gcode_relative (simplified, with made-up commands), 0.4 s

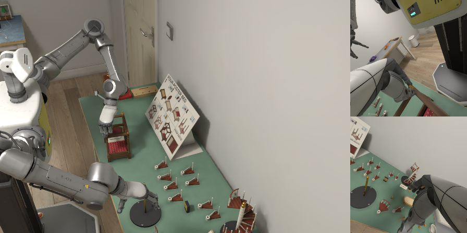R 439 -475 310, 0 0 -100, 100 0 0, 104, tips 9 -10 133, 25 112 135, 7 113 135, -11 113 131. L 378 65 195, 0 -2 -100, 42 91 -2, 1, tips 16 -38 134, 18 -61 136, 7 -49 68, -11 -46 61. Base. Camera 346 -1270 1376, 21 75 -63, 97 -25 3

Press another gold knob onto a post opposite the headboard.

T2 G91 G1 X0.0 Y-0.4 Z-5.9 A0.0 B0.0 C0.0 S0.0
T2 M100 (thumb) -1.1 10.0 2.4
T2 M100 (index) -0.5 -8.8 2.9
T2 M100 (middle) 0.0 0.0 -0.1
